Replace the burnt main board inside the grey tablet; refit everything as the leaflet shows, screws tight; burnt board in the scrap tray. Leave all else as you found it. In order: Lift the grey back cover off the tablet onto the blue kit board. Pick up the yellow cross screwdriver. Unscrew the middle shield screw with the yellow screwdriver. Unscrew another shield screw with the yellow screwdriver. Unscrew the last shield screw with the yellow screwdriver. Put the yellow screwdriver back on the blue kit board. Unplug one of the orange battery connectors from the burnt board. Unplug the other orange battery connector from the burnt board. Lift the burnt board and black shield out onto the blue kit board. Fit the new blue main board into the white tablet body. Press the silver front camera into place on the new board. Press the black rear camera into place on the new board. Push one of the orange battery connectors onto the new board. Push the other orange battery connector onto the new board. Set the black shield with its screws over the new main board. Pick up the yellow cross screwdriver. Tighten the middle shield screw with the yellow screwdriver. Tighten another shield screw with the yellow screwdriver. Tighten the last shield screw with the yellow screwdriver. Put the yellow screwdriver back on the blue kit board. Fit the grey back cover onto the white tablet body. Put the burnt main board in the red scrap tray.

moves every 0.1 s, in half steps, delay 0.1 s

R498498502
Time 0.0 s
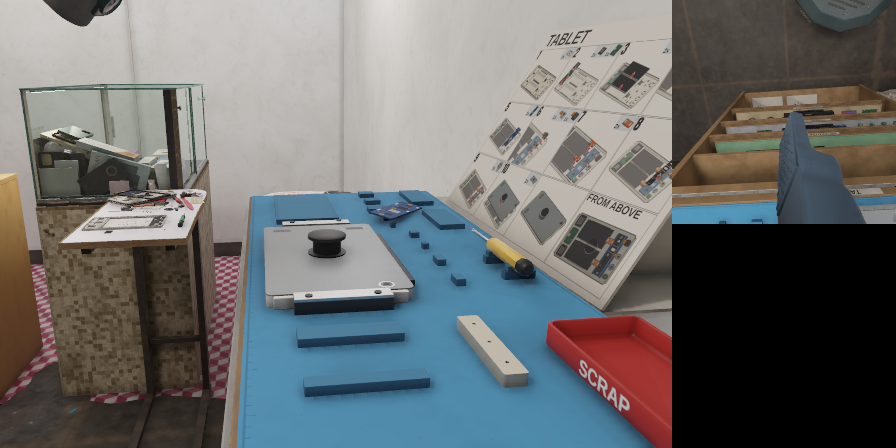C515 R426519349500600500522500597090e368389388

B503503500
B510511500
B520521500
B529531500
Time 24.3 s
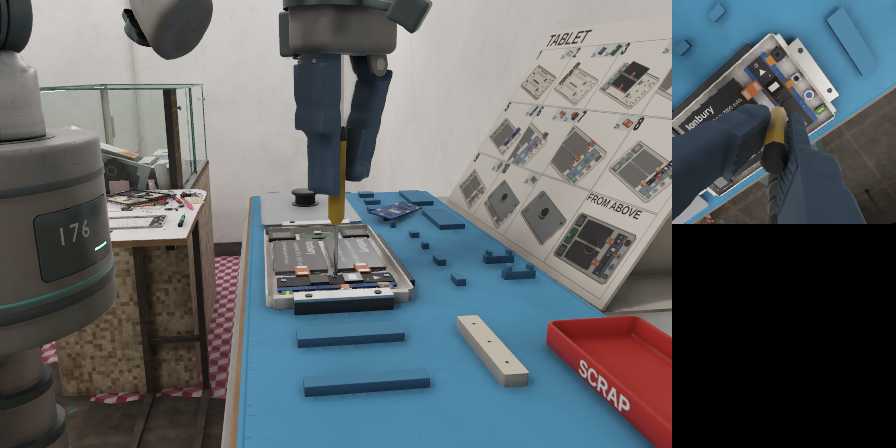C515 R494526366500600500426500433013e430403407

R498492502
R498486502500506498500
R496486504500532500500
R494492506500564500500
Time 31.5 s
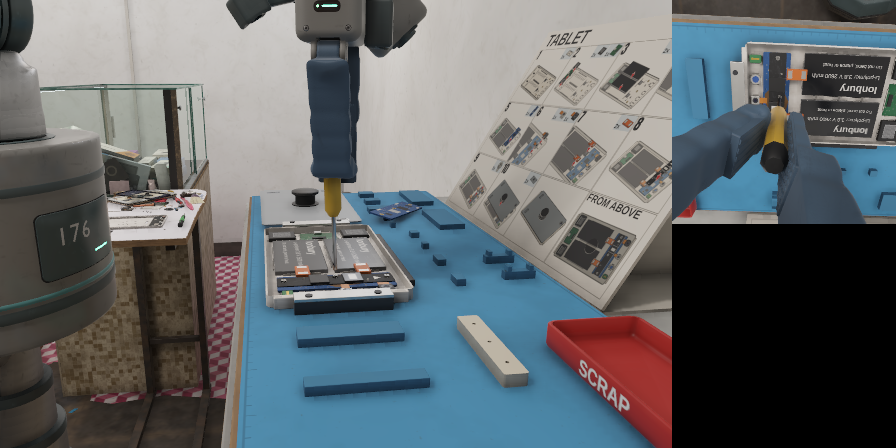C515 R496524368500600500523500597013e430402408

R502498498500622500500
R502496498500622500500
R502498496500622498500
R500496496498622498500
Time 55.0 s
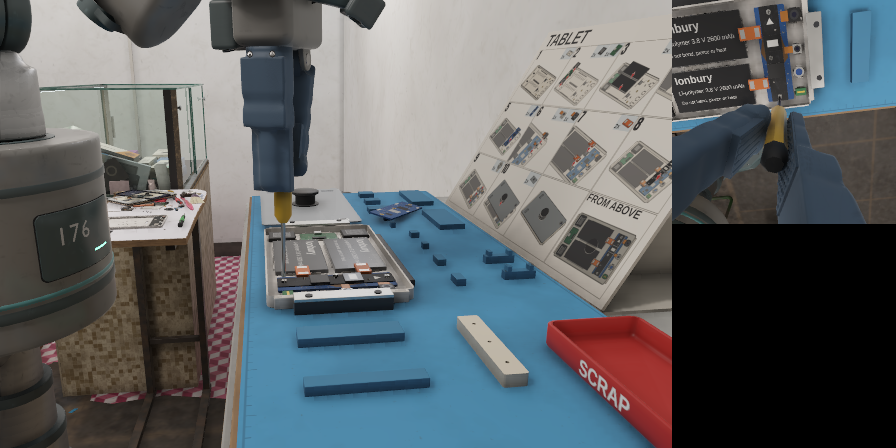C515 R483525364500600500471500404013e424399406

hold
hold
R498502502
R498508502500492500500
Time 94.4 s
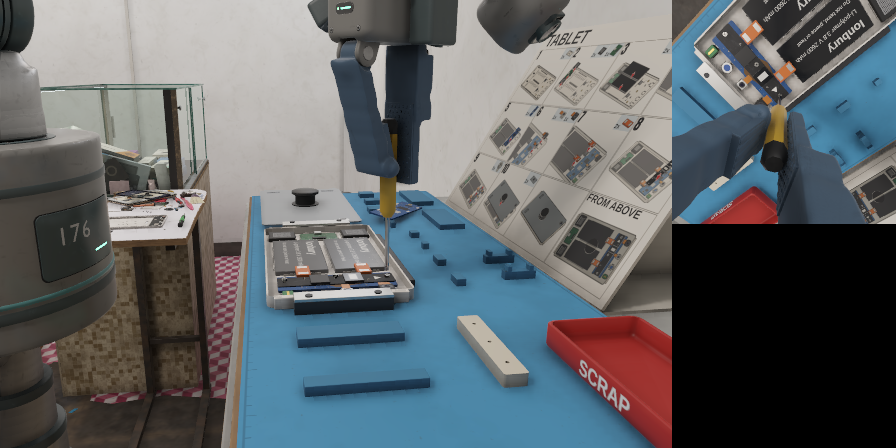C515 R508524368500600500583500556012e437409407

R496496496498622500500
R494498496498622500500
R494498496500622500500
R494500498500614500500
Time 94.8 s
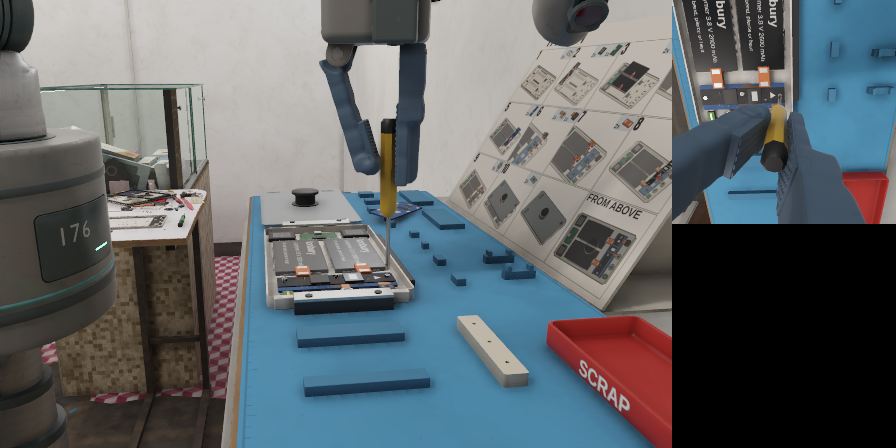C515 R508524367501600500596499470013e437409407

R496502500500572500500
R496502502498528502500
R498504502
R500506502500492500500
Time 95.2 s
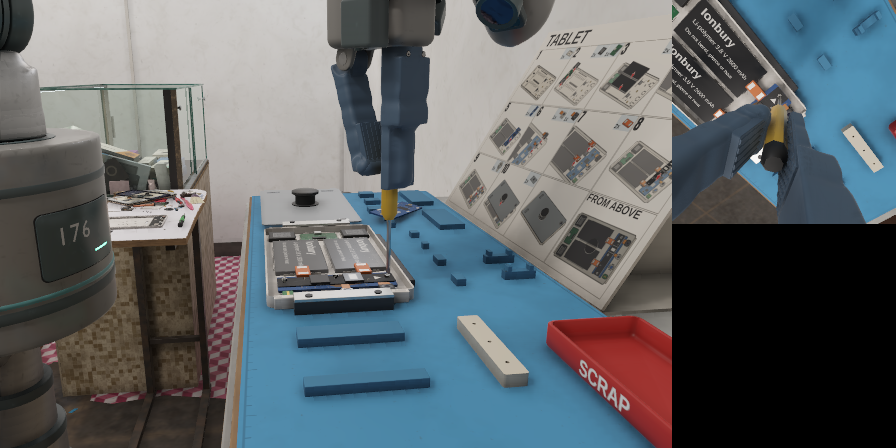C515 R507525366500600500566500425013e437409406

R500504504500452500500
R502504506500408498500
R504504506500386500500
R503504508500382500500
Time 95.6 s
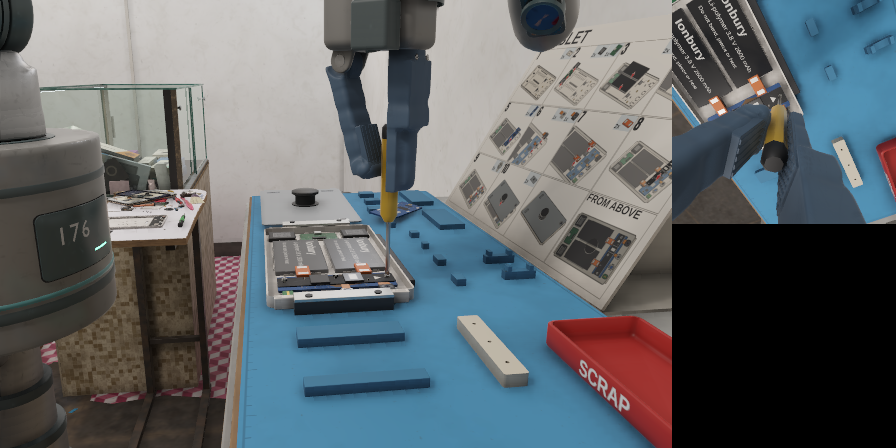C515 R508525366500600500587500450012e438409406

R501504508500380500500
R499504508500380498500
R499504508502380500500
R497504508500380500500
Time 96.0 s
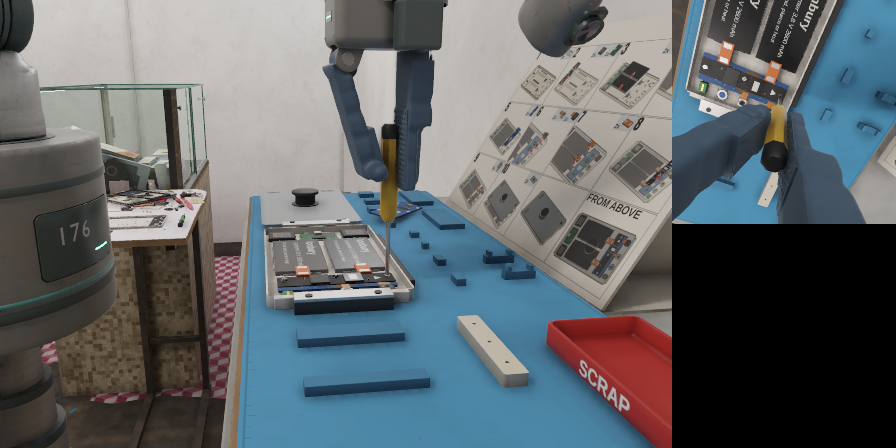C515 R508525368500600499594500533012e438409407

R495504508500380500500
R494504506500380500500
R494504504500380500500
R492504505500380500500
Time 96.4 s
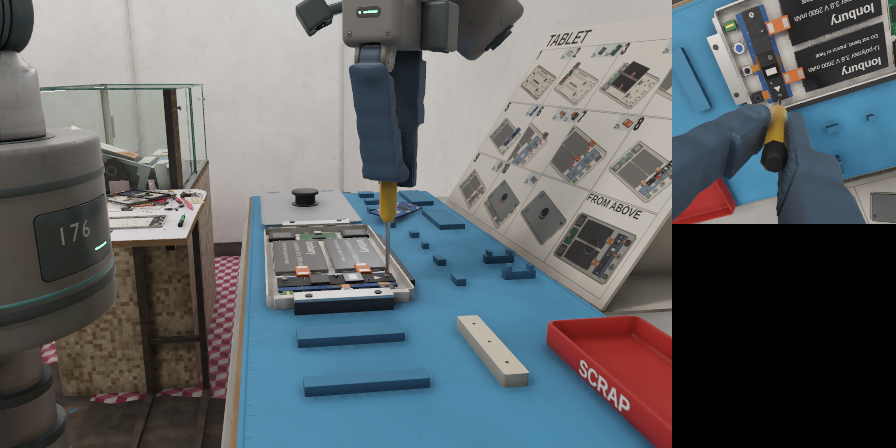C515 R508525369500600500536500593013e438409408

R492504503500380500500
R492504503500378500500
R492504501498378500500
R494504498498380500500
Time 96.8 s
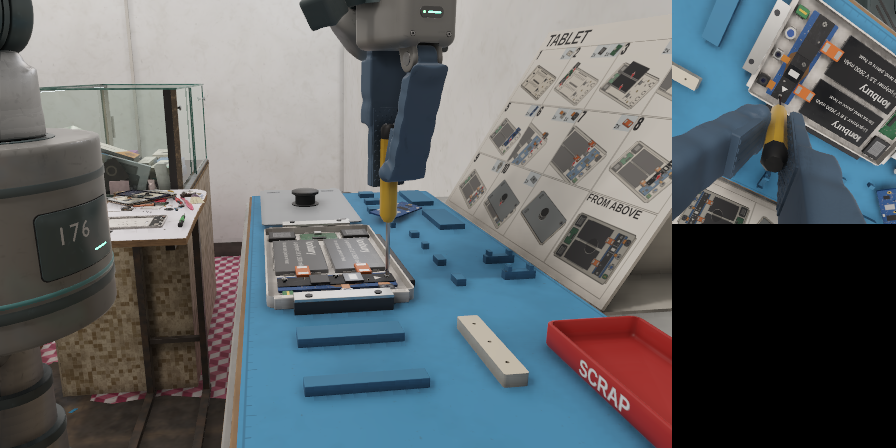C515 R507525369500600500452500588013e437408408

R494504498498380500500
R496504496498380500500
R496504496498380500500
R498504496498380500500
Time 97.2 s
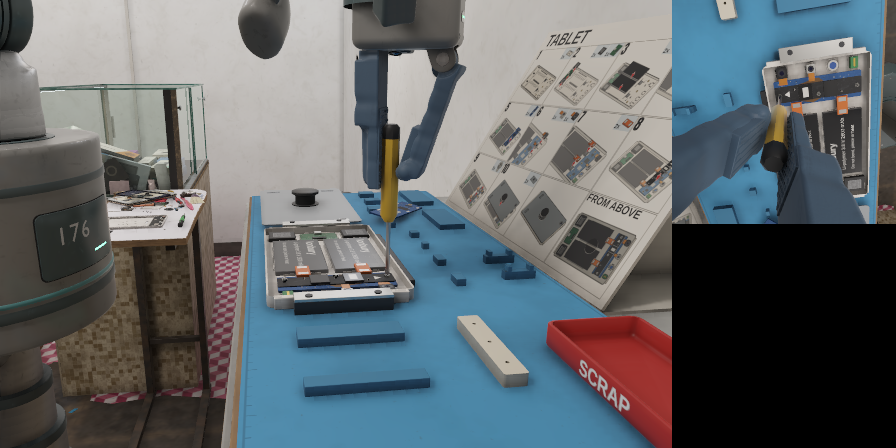C515 R505525369500600501402500520013e436408407

R498504496498380498500
R500504496498388498500
R500504498498428498500
hold
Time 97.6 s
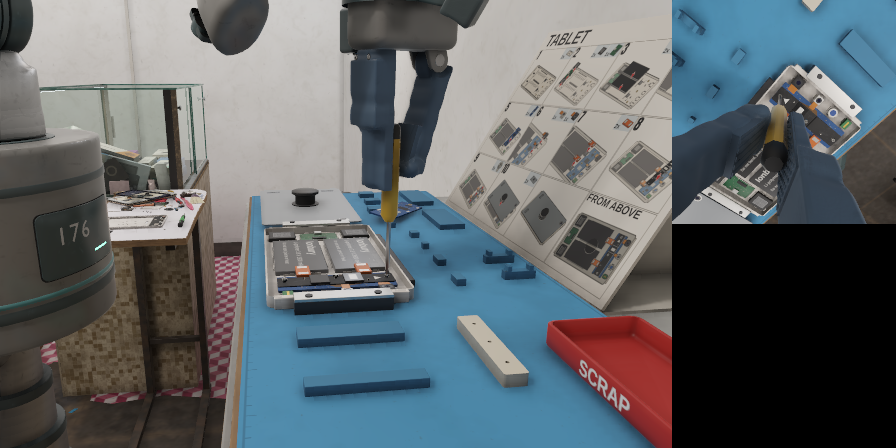C515 R505525367500600500420500440013e436408407

hold
hold
R500496502
R500490502500504498500
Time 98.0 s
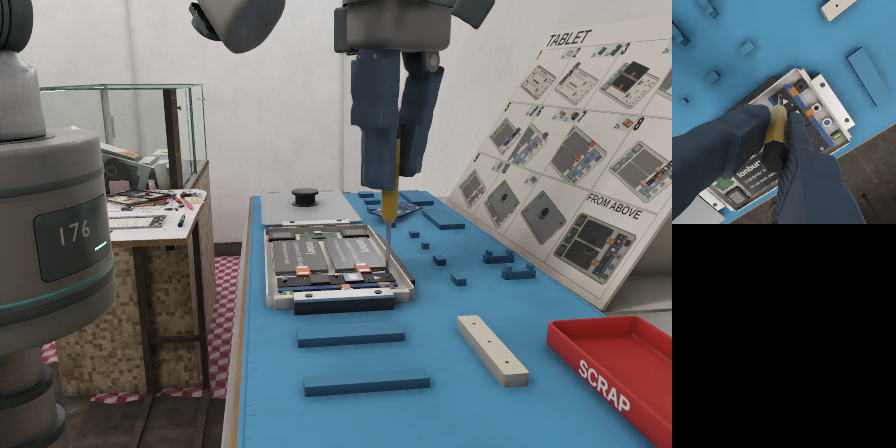C515 R505525367500600500428500431013e436408407

R498488502500530498500
R496490504500562500500
R497494508500592500500
R499498510500610500500
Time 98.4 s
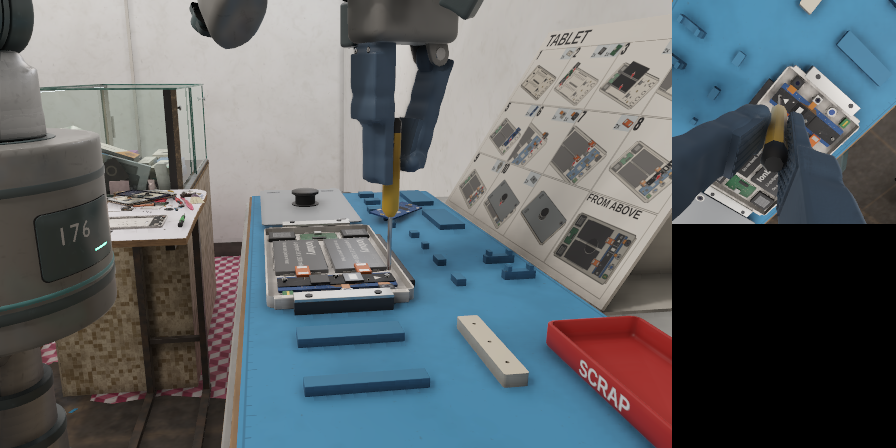C515 R505524367500600500410500456012e435407407

R501498510502620500500
R501498508502622500500
R502498506502622500500
R504498506500622500500
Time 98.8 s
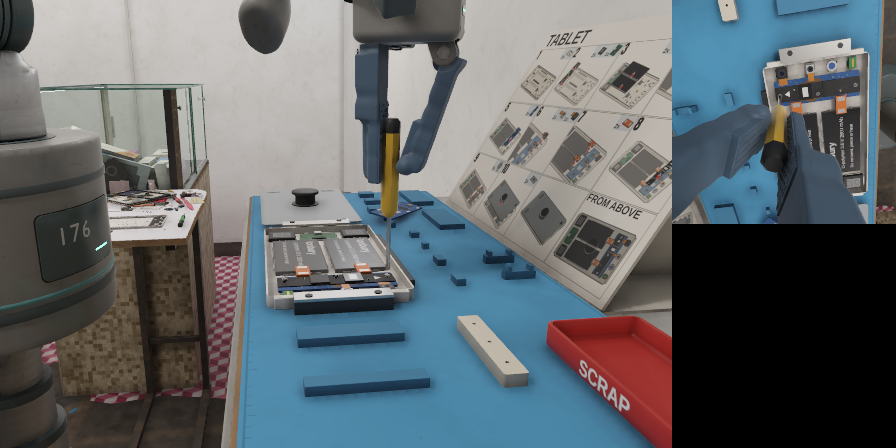C515 R506524369500600500409500541012e436407408

R504496506500622500500
R504496504500622498500
R504496502500622498500
R506496500500622498500
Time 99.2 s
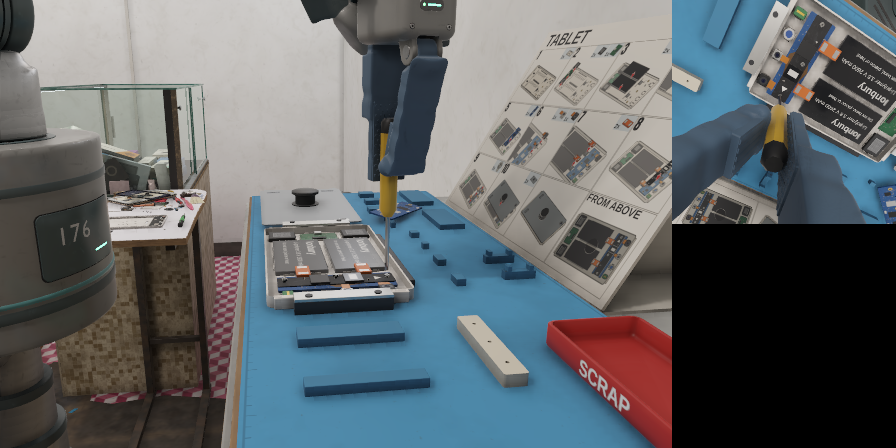C515 R507524369500600500475500597012e436408408

R506496498500622498500
R502498498500622498500
R500498498500622500500
R500498496500622500500
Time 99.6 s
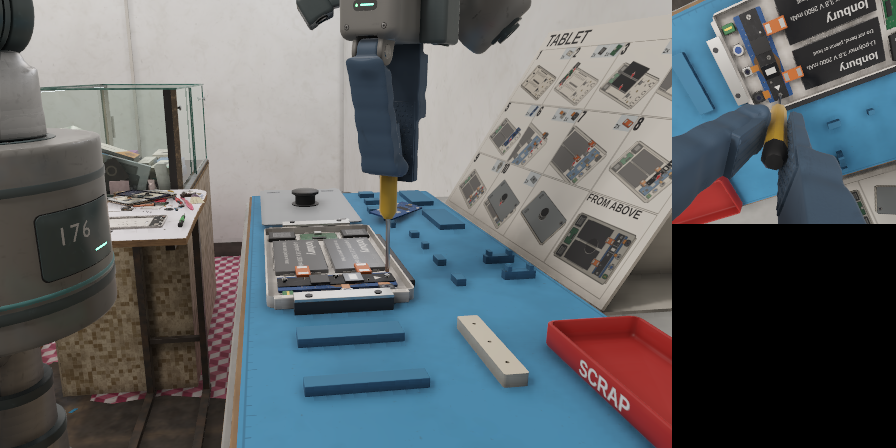C515 R508524368500600500560500580013e437408408

R500498496500622500500
R498496496500622498500
R496496496498622500500
R494496496498622500500
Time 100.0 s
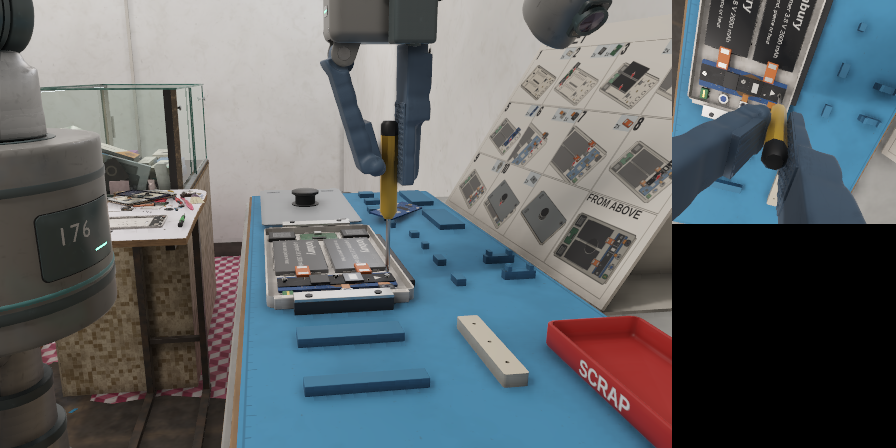C515 R508524367501600501600499504013e437409407

R494500496498622500500
R494502498500614500500
R496502500500574500500
hold
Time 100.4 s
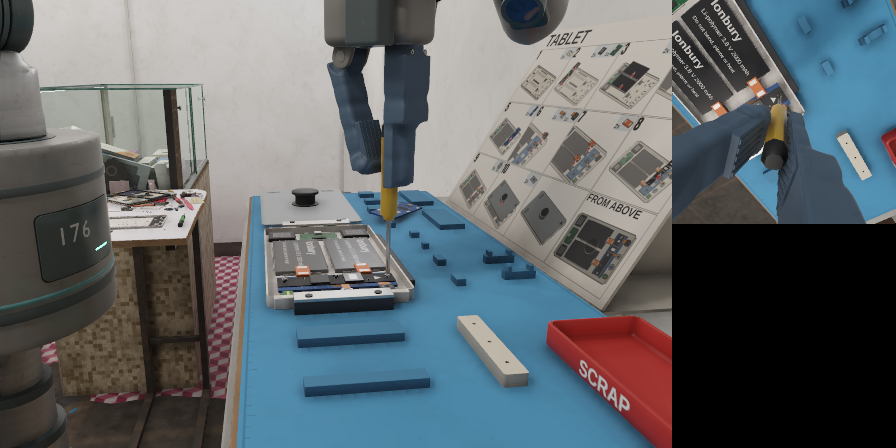C515 R507525366501600500569500428013e437409406

R498504502
R498508502500492500500
R500508504500452500500
R504508506500408500500
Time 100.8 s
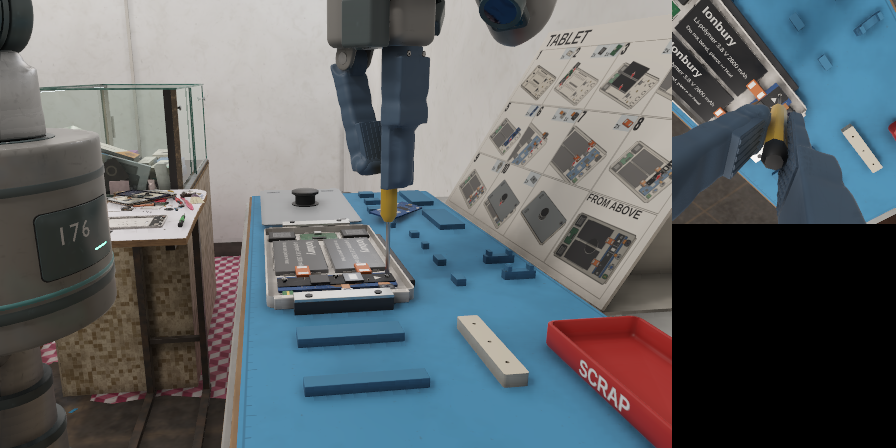C515 R507525366500600500570500428013e437409406

R505508508500384500500
R503508508500380500500
R501508508500380498500
R499508508500380498500
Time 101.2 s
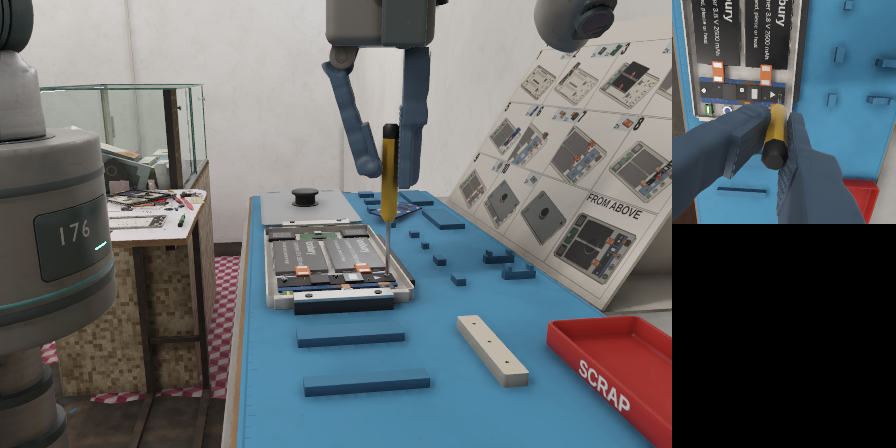C515 R508525367499600500600501502012e438410407

R497508508500380500500
R497508508500380500500
R495508508500380500500
R494508506500380500500
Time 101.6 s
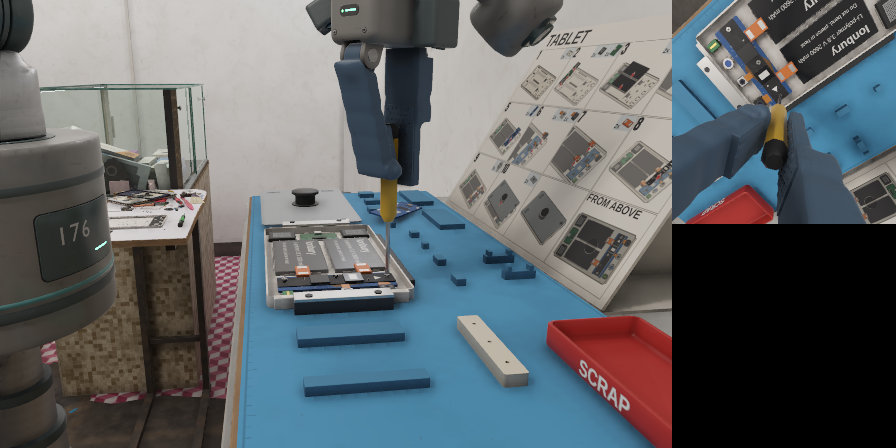C515 R508525368500600500563500577013e438409407

R492508505500380500500
R492508505500380500500
R492508503500380500500
R492508501498380502500
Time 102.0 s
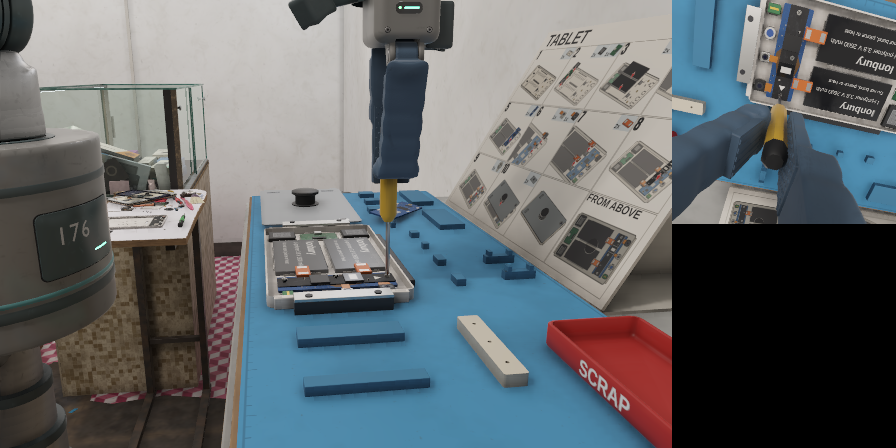C515 R507525369501600500482500598013e437408408

R492508501498380500500
R492508499498378500500
R494508496498380500500
R494508496498380502500
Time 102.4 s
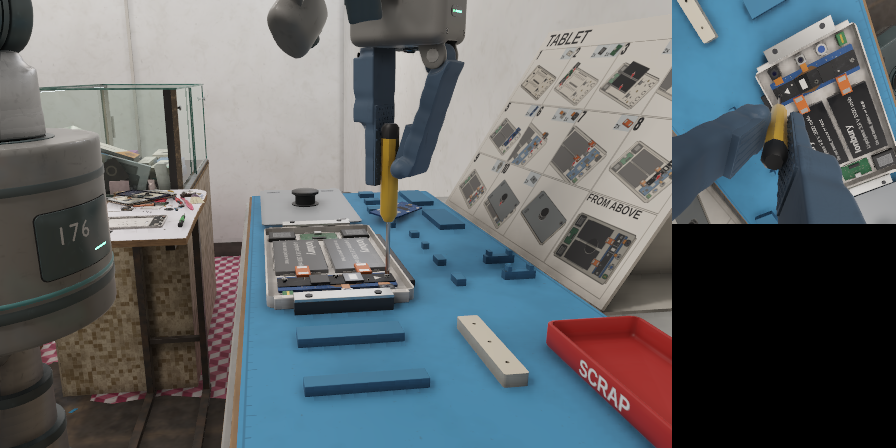C515 R506525369501600500413500550013e436407408

R496508496498380500500
R496508494498380500500
R498508494498380500500
R500508496498388500500
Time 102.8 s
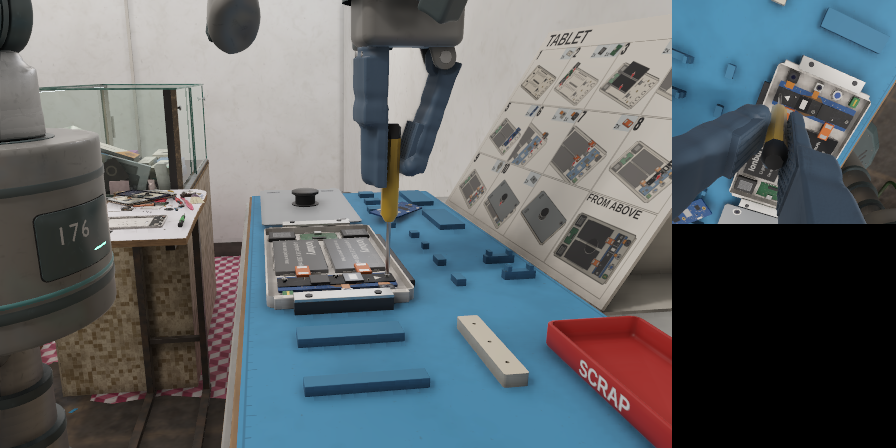C515 R505525368500600501403500477013e436408407

R500508498498428498500
R500508500498472498500
hold
hold
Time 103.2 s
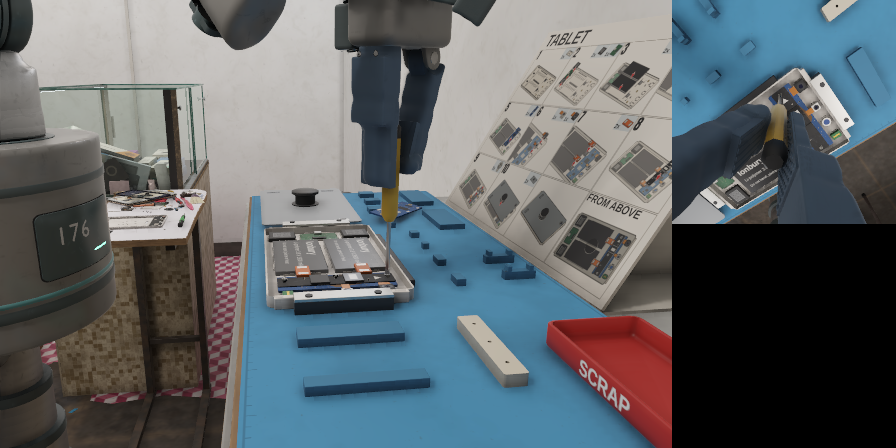C515 R505525367499600500428500431012e436408407

R498496502
R498488502500504498500
R498486502500530498500
R496488504500562498500
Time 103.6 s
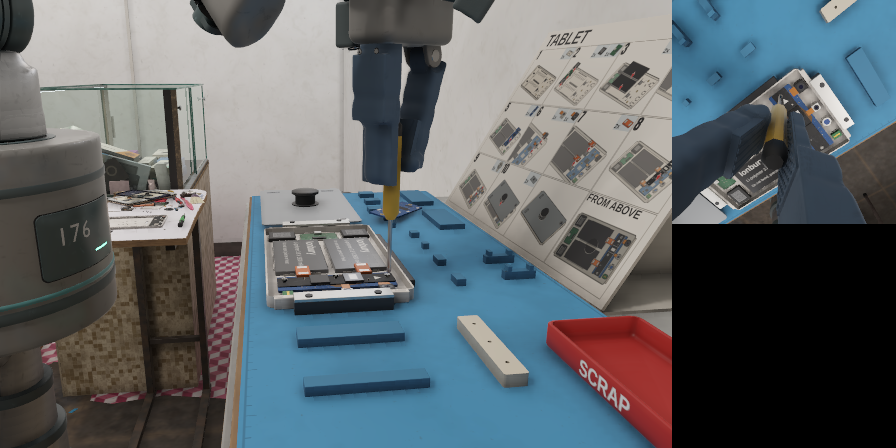C515 R505524367500600500426500433012e436407407

R497494508500592500500
R499496510500612500500
R501498508500620500500
R503498508502622500500
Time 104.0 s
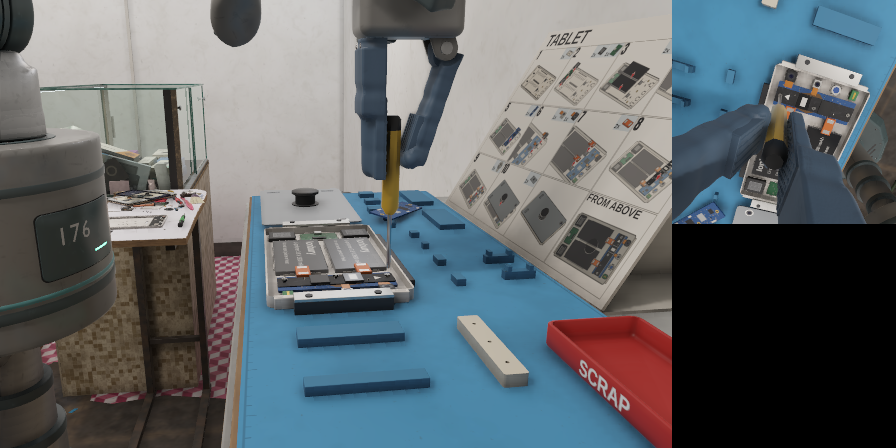C515 R505523368500600499400500497012e435406408

R503498508502622500500
R504498506502622500500
R504496504500622500500
R504496504500622498500
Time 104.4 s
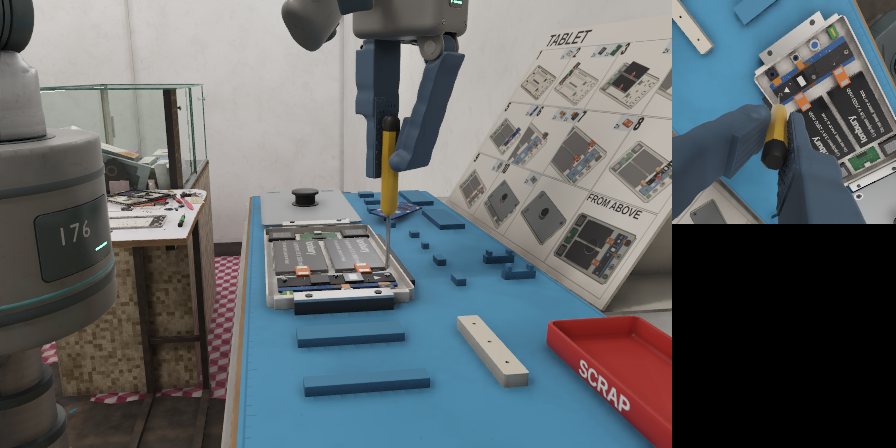C515 R506523369500600500435500576012e436407408

R504496502500622498500
R504498500500622498500
R504498498500622500500
R504498498500622500500
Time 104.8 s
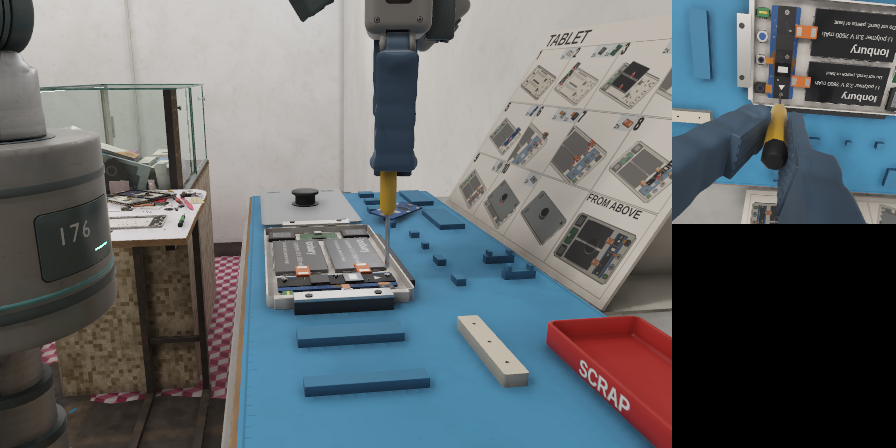C515 R508523369500600500519500598012e436408408

R502496498500622498500
R500496496500622498500
R498496496500622498500
R498498496498622500500
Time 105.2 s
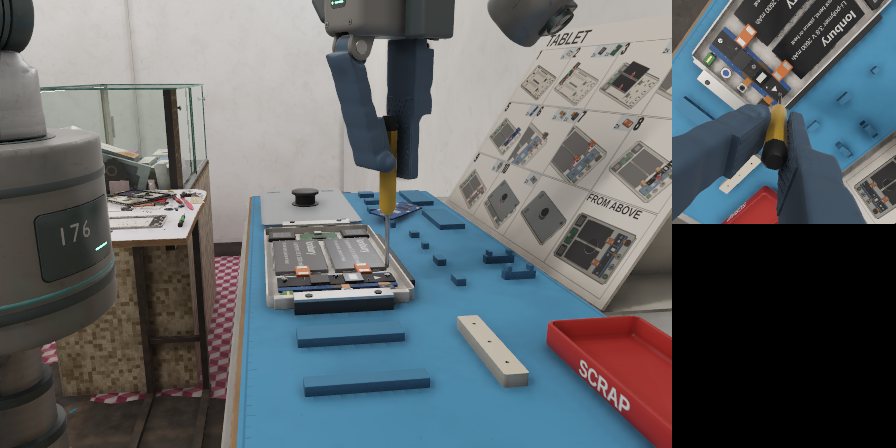C515 R508523368501600501589499547012e437408407

R498498496498622500500
R496498496500622500500
R494498498500622500500
R492500499500614500500
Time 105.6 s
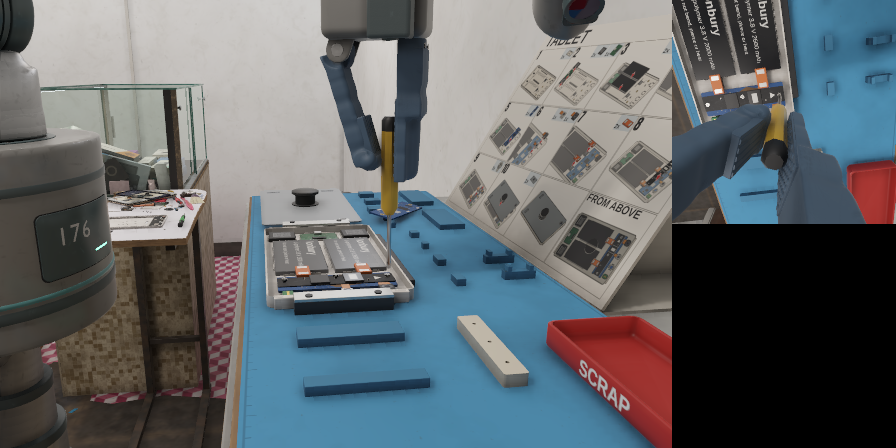C515 R508523366501600500592499460012e437408407

R494500500498574500500
R496500502
R498504502500504502500
R500508502500492502500
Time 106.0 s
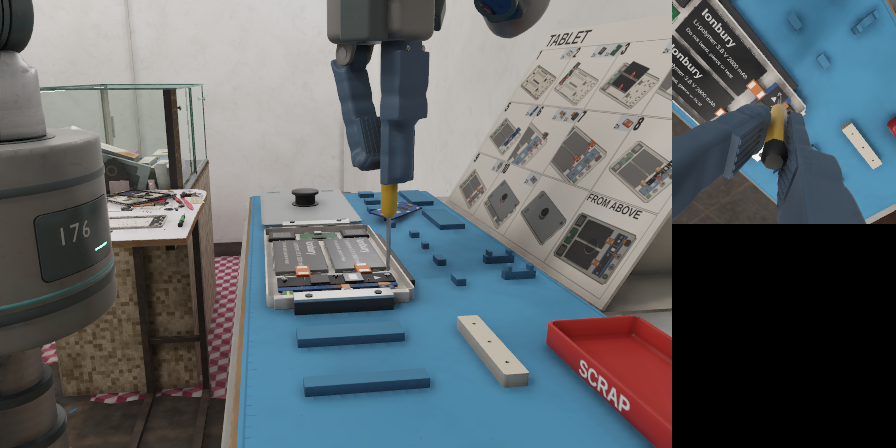C515 R507524366500600499566499425012e436408407

R502506504500454500500
R502502506500408498500
R502502506500384498500
R503502508500380500500
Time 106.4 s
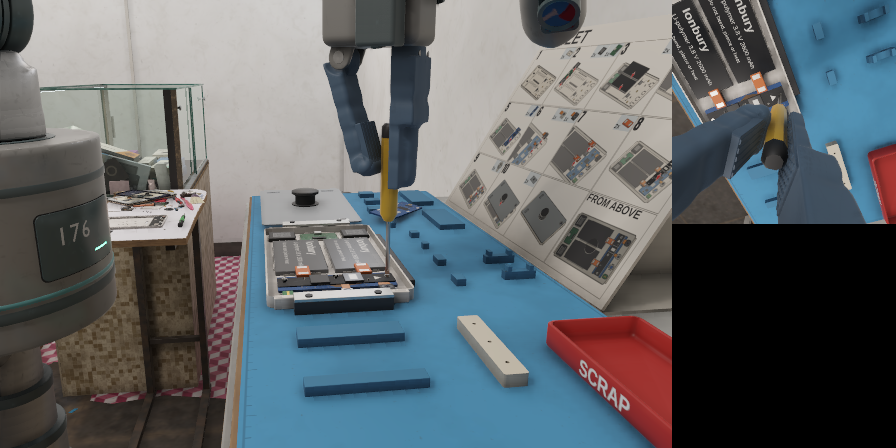C515 R508525366500600500591500460012e437409406

R503502508500382500500
R501502508500380500500
R499502508500380500500
R497502508500380500500
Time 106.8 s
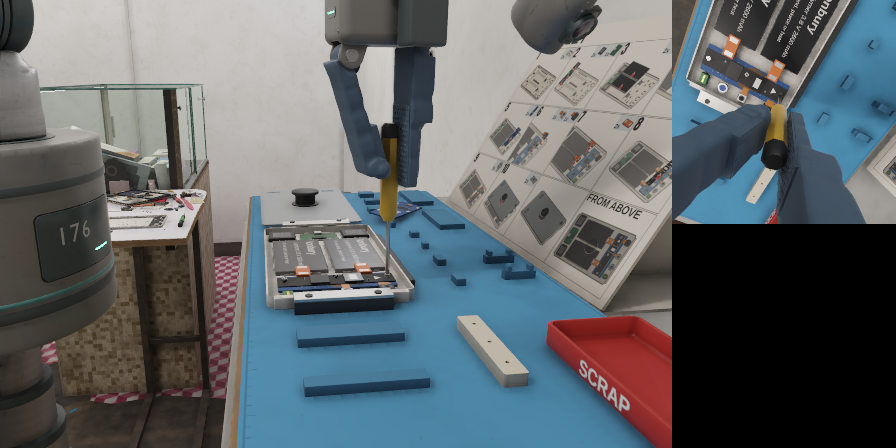C515 R508525368500600500590500543013e438409407

R495502508500380500500
R494502506500380500500
R492502505500380500500
R492502505500380500500
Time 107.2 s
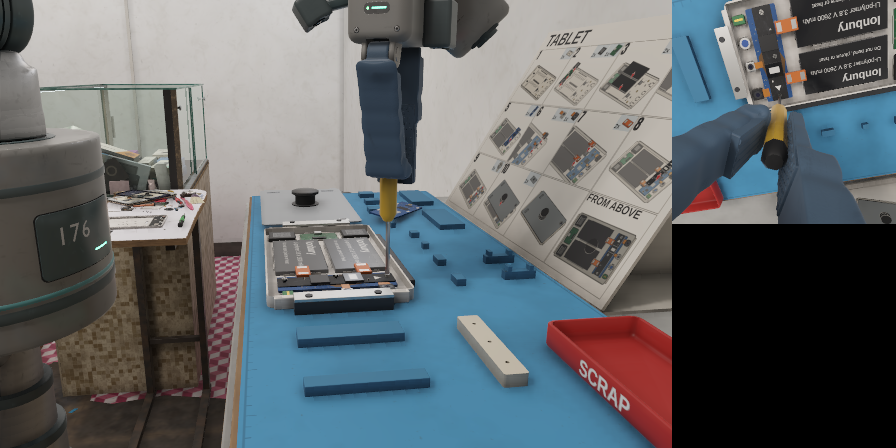C515 R508525369500600500525500597013e437408408

R492502503500380500500
R492502501498380502500
R494502500498380502500
R494502498498380500500
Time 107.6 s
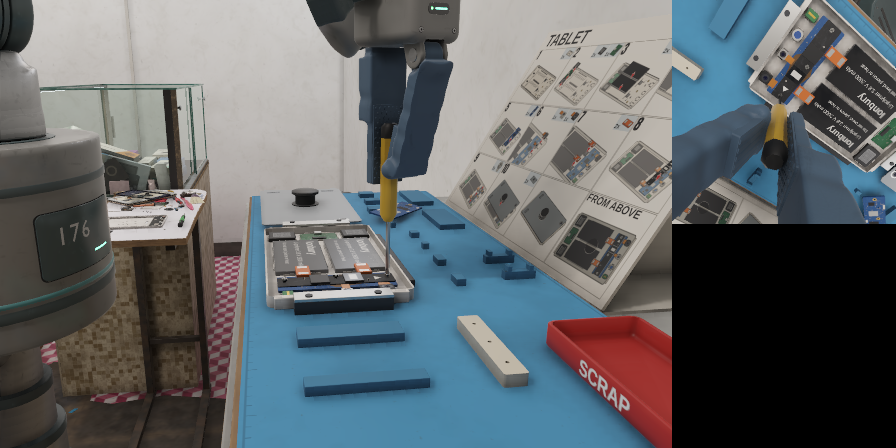C515 R506525369500600501443500582013e436408408

R494502496498380500500
R494502496498380500500
R496502496498380500500
R498502494498380498500
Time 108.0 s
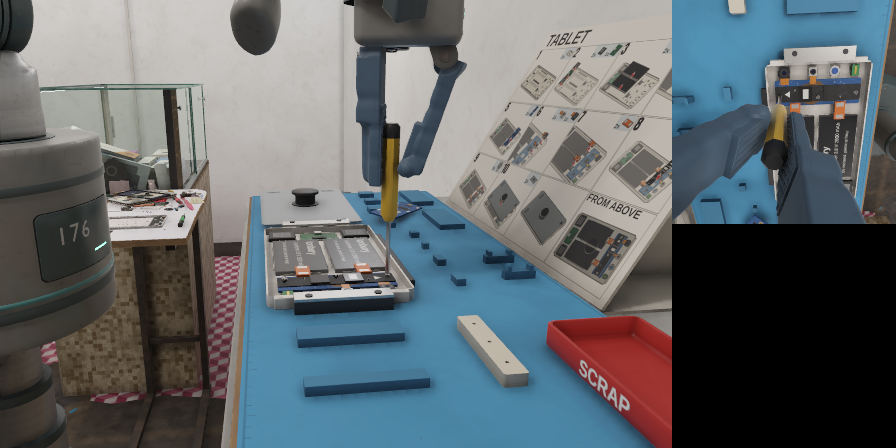C515 R505525368500600501400500509013e436408407

R498502494498380498500
R500502496498388498500
R500502498498428498500
hold
